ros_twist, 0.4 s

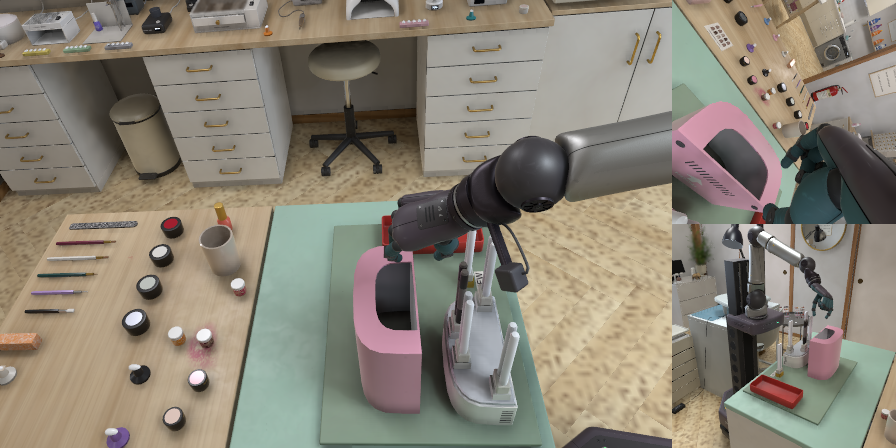R 543 -43 1084, 7 -39 -92, 98 19 -1, 28, tips 15 17 124, 15 76 125, 6 44 75, -10 40 66, -22 40 60. Camera 494 455 1644, 23 -68 -70, -97 -22 -10

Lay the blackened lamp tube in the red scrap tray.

twist: {linear: {x: -0.095, y: -0.022, z: 0.000}, angular: {x: -0.62, y: -0.14, z: -0.01}}
gripper: {position: 0.005}
thumb: {thumb_x: 0.001, thumb_y: 0.013, thumb_z: -0.001}
index: {index_x: 0.001, index_y: -0.014, index_z: -0.001}
middle: {middle_x: 0.003, middle_y: 0.000, middle_z: -0.002}
ring: {ring_x: 0.000, ring_y: 0.000, ring_z: 0.000}
little: {little_x: 0.000, little_y: -0.002, little_z: 0.001}
